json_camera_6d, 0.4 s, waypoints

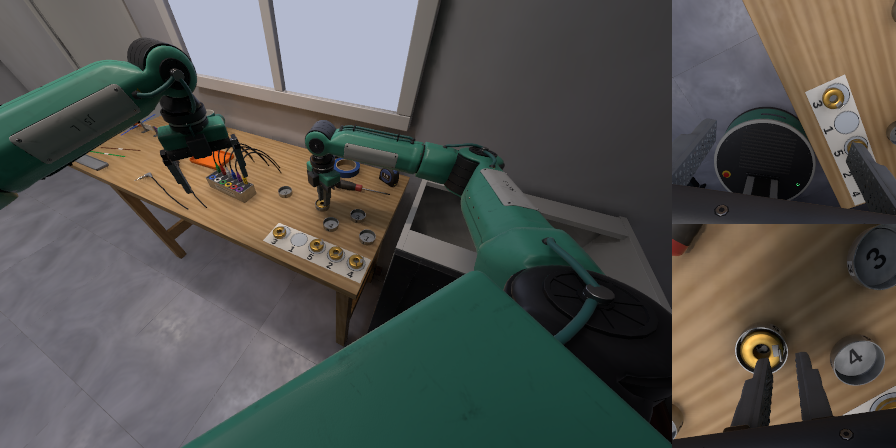R -38 -81 740, 0 67 74, 60 59 -53, 20. L -267 -101 507, 0 66 75, 88 -35 32, 110. Camera 554, 0 -66 -75
{"right": {"position": [-0.038, -0.081, 0.740], "rotation": [0.798, -0.445, 0.406, 0.602, 0.593, -0.534], "gripper": 0.020}, "left": {"position": [-0.267, -0.101, 0.507], "rotation": [-0.477, -0.657, 0.584, 0.879, -0.355, 0.318], "gripper": 0.110}}

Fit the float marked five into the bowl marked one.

{"right": {"position": [-0.039, -0.056, 0.690], "rotation": [0.485, -0.651, 0.584, 0.875, 0.362, -0.322], "gripper": 0.020}, "left": {"position": [-0.267, -0.101, 0.507], "rotation": [-0.477, -0.658, 0.583, 0.879, -0.356, 0.317], "gripper": 0.110}}
